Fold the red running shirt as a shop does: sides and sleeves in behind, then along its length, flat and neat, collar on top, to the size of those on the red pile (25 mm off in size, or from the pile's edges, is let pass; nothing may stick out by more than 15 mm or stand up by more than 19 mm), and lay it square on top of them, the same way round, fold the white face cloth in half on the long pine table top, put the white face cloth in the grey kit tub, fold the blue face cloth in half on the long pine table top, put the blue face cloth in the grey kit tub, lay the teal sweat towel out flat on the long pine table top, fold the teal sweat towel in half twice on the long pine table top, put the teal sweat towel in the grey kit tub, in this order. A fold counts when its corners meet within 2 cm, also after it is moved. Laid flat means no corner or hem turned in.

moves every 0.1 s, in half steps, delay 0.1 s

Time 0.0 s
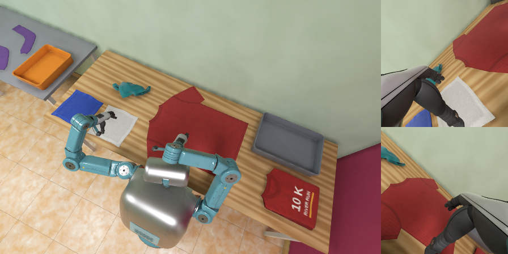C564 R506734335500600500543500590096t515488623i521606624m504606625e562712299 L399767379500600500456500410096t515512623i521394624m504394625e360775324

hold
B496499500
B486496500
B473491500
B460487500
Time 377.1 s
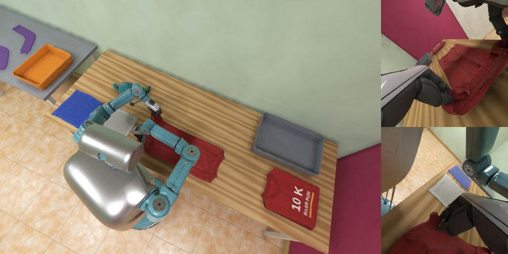C564 R444793369512599494411514543002t515535625i521552626m503552625e520740325 L465793414513599494411514543000t515463625i522449626m504448626e382770396

hold
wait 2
R502496499 L502496499
R503492498 L503492498
R508484498499502498500 L508484498
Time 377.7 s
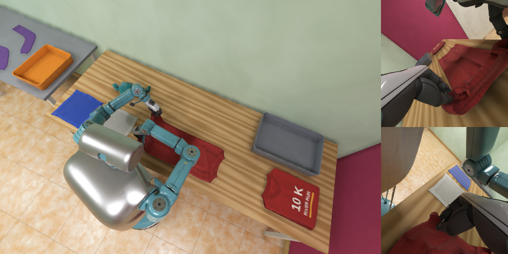C564 R444792369512599494411514543002t515535625i521552626m503552625e520741324 L466792414513599494411514543000t515463625i522449626m504448626e382770396

R513478494 L511478495499500498500
R516470492499500498500 L516470492
R522464489498500497500 L522464489498500497500
R527458486498500497500 L528458488
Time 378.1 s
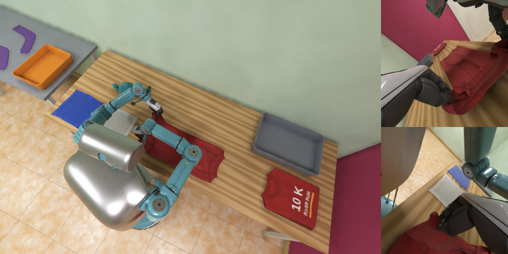C564 R447787368514599493411515543002t515535625i521552626m503552625e522738324 L468787412514599493411515543000t515463625i522449626m504448626e384769397

R531456486498500497500 L532456483498500497500
R535456484498500497500 L534456482498500497500
R536458483497500495500 L536458483497500495500
R537460480497500495500 L538460482
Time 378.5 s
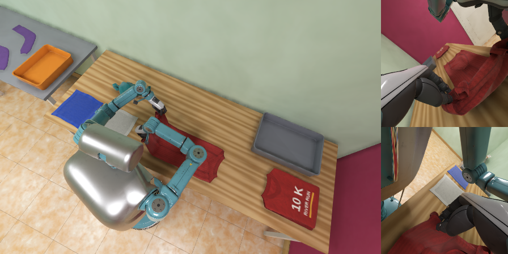C564 R453779365516598492412518543002t515535625i521552626m503552625e527733322 L474779410516598492411518543000t515463625i522449626m504448626e390767399

R540462481498500497500 L540462481500500496500
R541464480498500497500 L541464480499500494500
R543466479497500495500 L543466479497500495500
R543468479497500495500 L545468477497500495500
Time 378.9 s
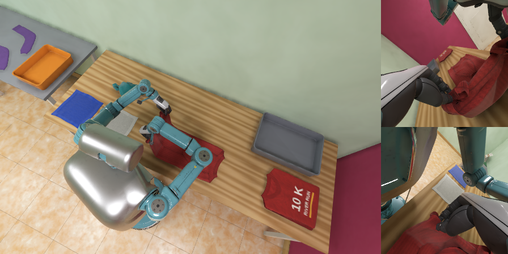C564 R462770360519598491412521543002t515535625i521552626m503552625e534728318 L484770405520598491412522543000t515463625i522449626m504448626e397766401

R546472479 L545472477
R546476479498500497500 L545476477498500497500
R547480476 L548478478
R547482476e532484464 L548482478
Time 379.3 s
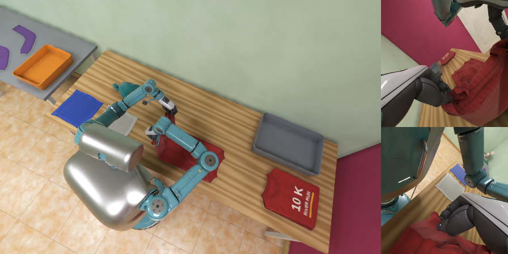C564 R472764356522597490413524543002t515535625i521552626m503552625e540725313 L494764400522597489413524542000t515463625i522449626m504448626e406764401

R547484476499500498500 L547484476501500497500
R545486477 L545486477
R540490481 L540490481
R533494485497500499500 L533492485499500498500
